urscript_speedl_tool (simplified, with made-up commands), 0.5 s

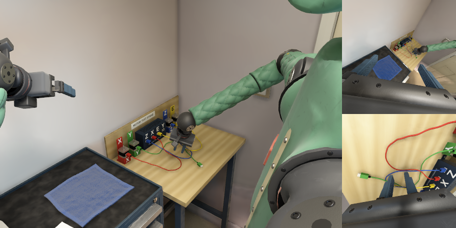R 31 799 1140, -15 93 32, -94 -24 24, 29. L -311 278 637, 8 57 82, 99 -11 -2, 110. Base. Camera 887, -1 47 88, 100 1 0

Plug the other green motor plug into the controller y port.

right: speedl(in_tool([-0.009, -0.080, -0.011, 0.13, 0.21, -0.68]), a=5)
right: rq_move(189)
left: speedl(in_tool([0.000, 0.000, 0.000, 0.00, 0.00, 0.00]), a=5)
left: rq_move(0)
set_base([0.000, 0.000, 0.000])
